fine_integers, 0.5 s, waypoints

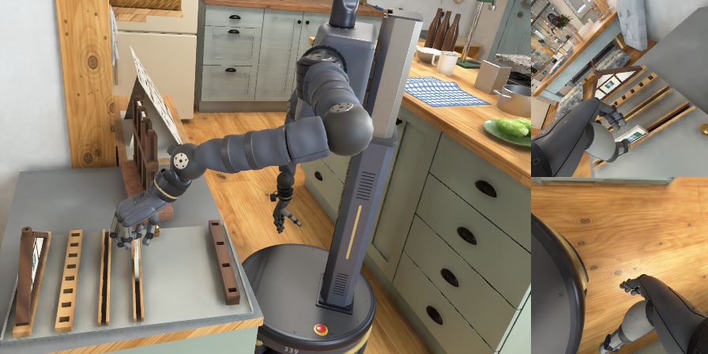R 121 -309 288, -65 17 -74, 69 -29 -67, 96, tips 15 -12 123, 21 106 124, 4 106 125, -13 107 122, -28 104 102. L 366 600 794, 0 0 -100, -88 -47 1, 22, tips 15 -28 124, 24 -65 126, 6 -65 126, -10 -40 66, -21 -39 60. Base. Camera -10 1325 1413, 14 -87 -48, -97 -22 12
12139,-30948,28815,-20694,-14298,6347,9600,1494,-1204,12306,2111,10566,12424,395,10634,12532,-1254,10669,12162,-2815,10436,10223,36553,59974,79369,26927,-16085,-37,2202,1481,-2812,12426,2409,-6525,12554,631,-6502,12557,-985,-3976,6624,-2138,-3928,5988,0,0,0

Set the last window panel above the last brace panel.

12167,-30973,28834,-20718,-14263,6312,9600,1492,-1200,12307,2112,10562,12425,393,10631,12533,-1256,10666,12164,-2816,10434,10224,36570,59981,75975,27133,-15888,22,1321,1481,-3262,12426,2409,-5975,12554,631,-5953,12557,-987,-3980,6638,-2127,-3944,5946,-2,0,-5
